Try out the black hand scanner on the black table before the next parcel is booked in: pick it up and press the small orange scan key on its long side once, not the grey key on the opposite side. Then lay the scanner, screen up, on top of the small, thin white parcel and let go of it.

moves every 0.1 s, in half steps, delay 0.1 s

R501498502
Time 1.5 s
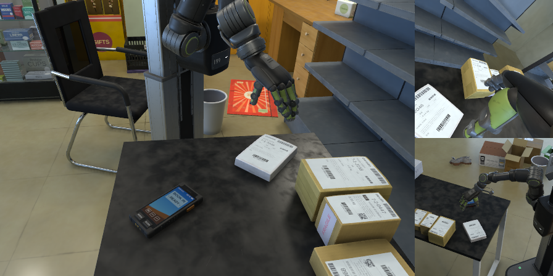C533 R539581407500600500579500439083t516498613i525600610m507602614r489602610l471598591e505509491

R487500494
R470504483498500501500
R445510467497498503500
R426516454
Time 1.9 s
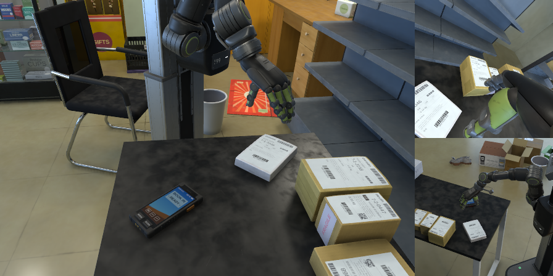C533 R537581405500600500579500439083t516498613i525600610m507602614r489602610l471598591e504509489

R413522448497498503500e470496441
R411528447497496503500e489508440
R413530448495496504500e504516439
R415534448e491518435
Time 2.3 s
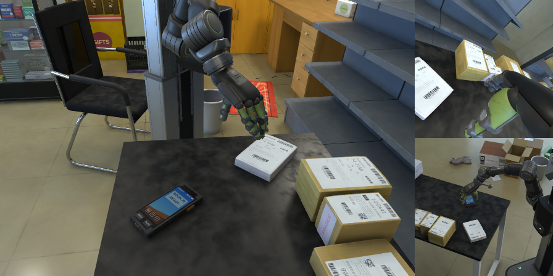C533 R518586394498600498581501441083t516498613i525600610m507602614r489602610l471598591e499508478

R415538448495498504500e471516432
R414542450495498504500e458518432
R417546451495498504500e455522433
R422552454495498504500e452528432
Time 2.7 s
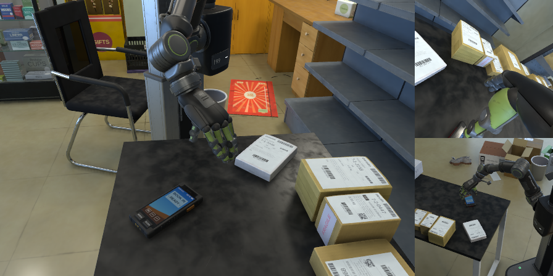C533 R501594383496600495582501443083t516498613i525600610m507602614r489602610l471598591e495512465

R427560456497498503500e453534434
R429566457495498504500e453540434
R440566464e456542443
R456560473496498501500e464540453
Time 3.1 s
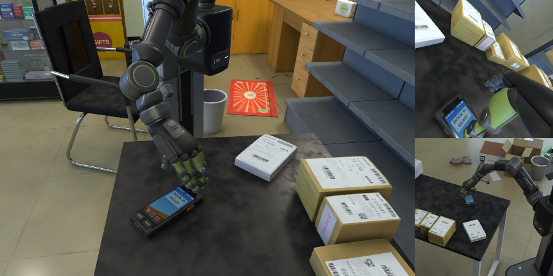C533 R487607374494600493583501444083t516498613i525600610m507602614r489602610l471598591e485518452

R470550483
R481538490
R490522495
R497508499
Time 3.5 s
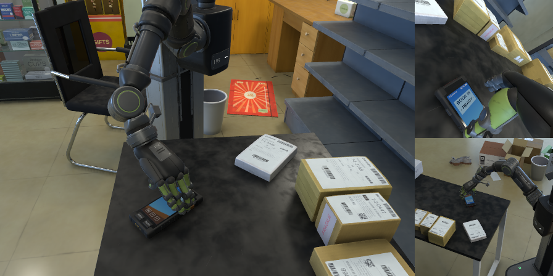C533 R481617370494599492583501445083t516498613i525600610m507602614r489602610l471598591e479525444

hold
hold
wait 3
R501496504
hold
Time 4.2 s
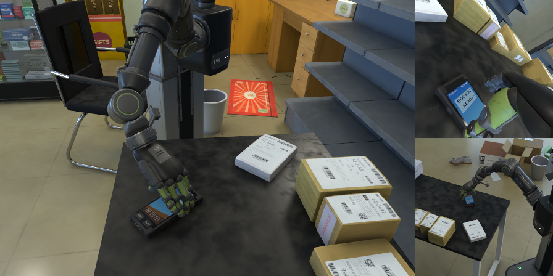C533 R481617370494599492583501445083t516498613i525600610m507602614r489602610l471598591e479526444

hold
hold
R504510505
R506522506500498500500
R504530505
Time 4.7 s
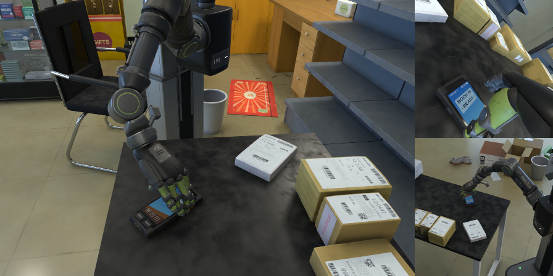C533 R481617370494599492583501445083t516498613i525600610m507602614r489602610l471598591e479525444

R503530503
R501526502
R501518502
hold
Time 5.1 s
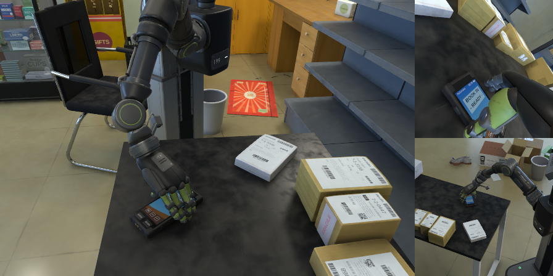C533 R481624371494599492584501445083t516498613i525600610m507602614r489602610l471598591e477528442

hold
R501498502
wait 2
Rt502513500i501509496m500490501r500499500
Rt503518500m500482502r500490503
